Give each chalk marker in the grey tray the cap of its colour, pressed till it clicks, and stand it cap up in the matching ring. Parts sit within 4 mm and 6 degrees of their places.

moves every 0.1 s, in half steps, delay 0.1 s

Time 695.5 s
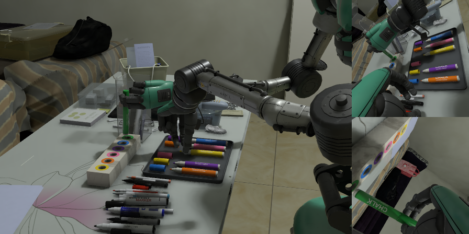C520 R467598556417510555445498417012t515532624i524560626m506560625r490543556l478542551e597591585 L506606494499600500532500405024t515473625i524433625m506433625r491460565l479461559e564559405

R503500497497498493500
R501500497
R500500500499498498500
hold
hold
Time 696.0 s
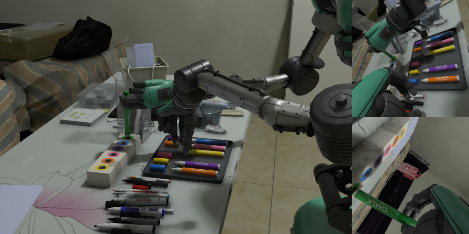C520 R467598555417515553446499416012t515532624i524560626m506560625r490543556l478542551e595590588 L506606494499600500531500405024t515473625i524433625m506433625r491460565l479461559e564559406

hold
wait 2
R500502500
R499504498
R500506500
R500508500
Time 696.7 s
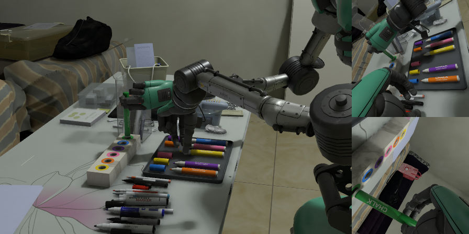C520 R467599555417515553446499416012t515532624i524560626m506560625r490543556l478542551e595590588 L506606494499600500531500405024t515473625i524433625m506433625r491460565l479461559e564559406

R502508499
R502508499
R500508500
R500510500
R500510500
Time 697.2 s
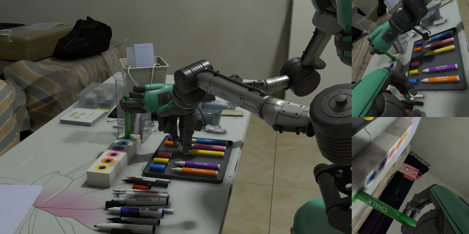C520 R467601555417515553446499416012t515532624i524560626m506560625r490543556l478542551e596590587 L506606494499600500531500405024t515473625i524433625m506433625r491460565l479461559e564559406

R500512500
R501510502
R501512502
R500512500
R502512499i499495498m500496499
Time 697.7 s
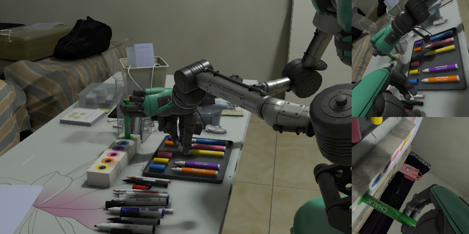C520 R467604555417515553446499416012t515532624i524560626m506560625r490543556l478542551e597591585 L506606494499600500531500405024t515473625i524433625m506433625r491460565l479461559e564559406

R502510499
R500510500
hold
R500504500
hold
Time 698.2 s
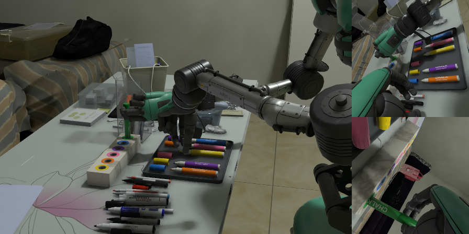C520 R467607555417515553446499416012t515533624i524560626m506560625r490543556l478542551e598592583 L506606494499600500531500405024t515473625i524433625m506433625r491460565l479461559e564559406

hold
Rt500509497 L503500503500504500500
R504498499t500504499i500498499m500498499 L507502506500506500500
R519498489t500499500i500501500m500501500e512502504 L509504507500510500500
R536496476499500498500t500499500e522504507 L512506508500512500500
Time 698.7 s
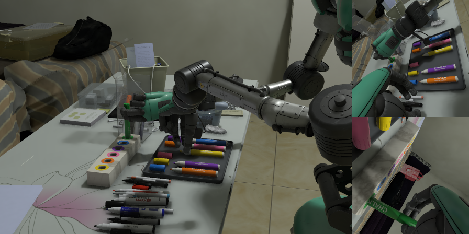C520 R468607555417515553446499416013t515532624i524560626m506561625r490543556l478542551e598592583 L507607495500600500529500404024t515473625i524433625m506433625r491460565l479461559e564559406

R546498464493498488500t500498500i500502500m500502500 L515506511500514500500
R544502458488496474500t500495500i500506500m500505500r500499502l500499502 L518506513500516500500
R532510460483492459500t500496500r501497504 L518508515500520500500
R523516464479490450500r500498506l501498506 L521510516500522500500
R515518467480488446500i500501500r500499504l501499503 L523510517500522500500
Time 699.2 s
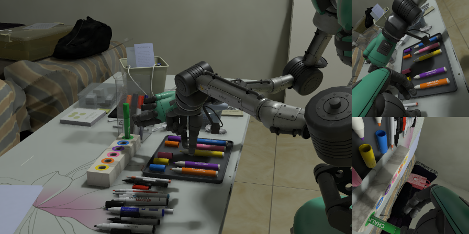C520 R477609546419532549449502414022t515528624i524565625m506565625r490541558l478541552e598590589 L510609498499600500516500401024t515473625i524433625m506433625r491460565l479461559e563561407

R513520465480488446500r500500502l501497504 L523510517500522500500
R513518465478488446500r500500502l501499503 L523510517500524500500
R513518465475490445500r500500502 L522510518500524500500
R511518466477490444500r500500502 L522510518500522500500
R511518466477488444500r500500502l500500501 L521510516500520500500
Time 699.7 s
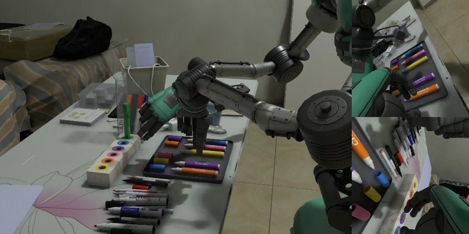C520 R482616536444577530461507408024t515527624i524566626m506566625r490540564l479539558e584583595 L517612503499600500493500400024t515473625i524433625m506433625r491460565l479461559e562563411

R511518466478488446500r500500502l500500501 L518510513500518500500e491502510
R509518467476490447500 L516512513500518500500
R508520465476490447500 L514518510500514500500
R509522467478490446500 L512522508499510498500
R510520469480490452500 L508520504499506498500
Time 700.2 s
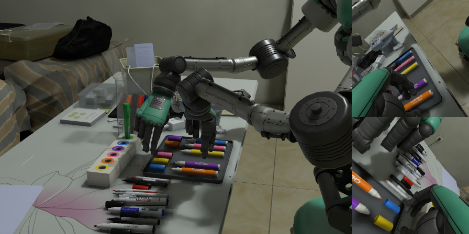C520 R486622526485598509473504404024t515527624i524566626m506566625r490540566l479539559e571577588 L521616506499600500479500402024t515473625i524433625m506433625r491460565l479461559e560564414

R507516472483492459500 L503516503500504500500
R506512481487496471500 L503512501
R504508488491498482500 L500506500
R502504495497498491500 L500502500
L500500500
